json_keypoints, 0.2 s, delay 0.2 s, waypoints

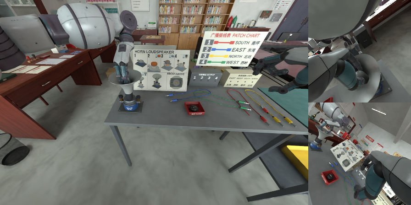R 660 -357 1074, 41 19 -89, 69 58 44, 38, tips 22 18 144, 22 98 145, 9 54 93. L 722 234 1006, 0 -1 -100, 99 12 0, 25, tips 22 -36 152, 30 -81 154, 6 -82 154. Base. Camera 251 12 1273, 74 11 -66, 14 -99 0
{"right": {"points": [611.0, -379.6, 1181.6, 640.4, -373.7, 1061.8, 680.3, -340.5, 1087.2], "thumb": [21.7, 18.0, 143.8], "index": [22.3, 98.1, 145.0], "middle": [8.7, 54.2, 92.8]}, "left": {"points": [721.8, 235.9, 1126.0, 744.4, 236.8, 1006.0, 699.4, 231.4, 1006.0], "thumb": [22.2, -36.2, 152.3], "index": [30.0, -81.4, 153.7], "middle": [6.0, -82.5, 153.9]}, "base": [0.0, 0.0, 0.000]}

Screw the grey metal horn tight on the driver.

{"right": {"points": [611.3, -380.3, 1182.5, 640.7, -374.2, 1062.7, 680.7, -341.1, 1088.2], "thumb": [21.6, 18.7, 143.8], "index": [21.8, 98.4, 145.0], "middle": [8.7, 54.2, 92.9]}, "left": {"points": [723.0, 234.1, 1127.1, 738.3, 230.3, 1007.0, 706.8, 237.7, 1007.2], "thumb": [22.3, -36.6, 152.3], "index": [30.1, -81.4, 153.8], "middle": [6.0, -82.4, 154.0]}, "base": [0.0, -0.1, 0.000]}
